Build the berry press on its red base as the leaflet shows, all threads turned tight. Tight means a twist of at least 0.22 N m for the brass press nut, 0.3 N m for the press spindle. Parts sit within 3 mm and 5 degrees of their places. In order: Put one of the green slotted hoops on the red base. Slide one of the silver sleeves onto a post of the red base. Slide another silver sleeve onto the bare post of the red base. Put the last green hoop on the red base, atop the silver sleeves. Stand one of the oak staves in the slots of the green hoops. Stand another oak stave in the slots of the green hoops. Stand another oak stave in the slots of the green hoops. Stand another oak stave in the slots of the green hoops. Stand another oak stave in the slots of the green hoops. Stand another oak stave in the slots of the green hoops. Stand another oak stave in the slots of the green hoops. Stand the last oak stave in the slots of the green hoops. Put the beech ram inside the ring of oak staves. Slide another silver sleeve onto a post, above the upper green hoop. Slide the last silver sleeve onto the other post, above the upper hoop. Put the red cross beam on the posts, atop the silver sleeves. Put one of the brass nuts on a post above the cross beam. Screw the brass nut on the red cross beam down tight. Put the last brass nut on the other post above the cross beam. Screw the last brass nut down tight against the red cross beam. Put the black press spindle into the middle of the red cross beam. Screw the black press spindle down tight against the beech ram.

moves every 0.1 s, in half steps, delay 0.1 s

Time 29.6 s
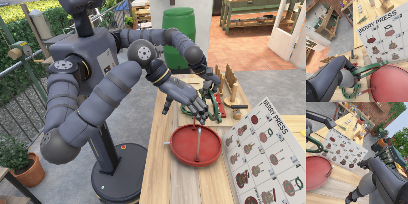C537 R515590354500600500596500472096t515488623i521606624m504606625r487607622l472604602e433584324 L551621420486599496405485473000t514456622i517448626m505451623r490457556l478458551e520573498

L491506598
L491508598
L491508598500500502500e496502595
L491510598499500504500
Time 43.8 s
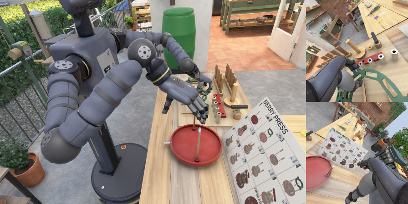C537 R515590354500600500596500472096t515488623i521606624m504606625r487607622l472604602e433584324 L562650471500600500402500480021t515472624i524436625m506436625r490457556l478459551e513590541

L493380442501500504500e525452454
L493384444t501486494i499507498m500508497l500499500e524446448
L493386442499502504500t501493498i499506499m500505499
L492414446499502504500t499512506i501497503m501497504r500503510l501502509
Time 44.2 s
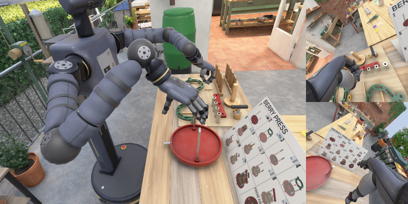C537 R515590354500600500596500472096t515488623i521606624m504606625r487607622l472604602e433585324 L560624458498600500402498480000t516452618i523444623m505447621r490457556l478458551e518579530

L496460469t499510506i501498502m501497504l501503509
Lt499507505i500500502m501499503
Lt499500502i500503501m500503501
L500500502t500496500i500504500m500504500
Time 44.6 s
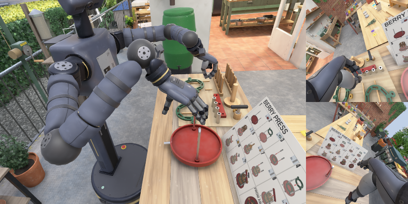C537 R515590354500600500596500472096t515488623i521606624m504606625r487607622l472604602e433585324 L559615452496600500402496481003t515462624i524443625m506445625r490460565l479461559e519576526

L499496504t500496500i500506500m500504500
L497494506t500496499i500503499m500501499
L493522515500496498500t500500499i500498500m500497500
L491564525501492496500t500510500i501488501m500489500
